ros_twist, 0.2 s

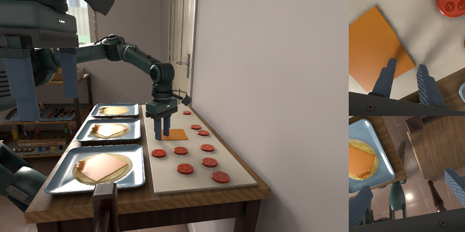R 384 -290 232, -1 0 -100, 0 -100 0, 110. L 544 63 26, 2 3 -100, -63 -78 -3, 32. Base. Camera 546 -599 310, 5 95 -31, 100 -4 3

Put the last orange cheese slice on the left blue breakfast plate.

right_twist: {linear: {x: 0.000, y: 0.000, z: 0.000}, angular: {x: 0.00, y: 0.00, z: 0.00}}
right_gripper: {position: 0.110}
left_twist: {linear: {x: 0.002, y: 0.000, z: -0.030}, angular: {x: 0.00, y: 0.00, z: 0.00}}
left_gripper: {position: 0.032}
cmd_vel: {linear: {x: 0.000, y: 0.000}, angular: {z: 0.00}}
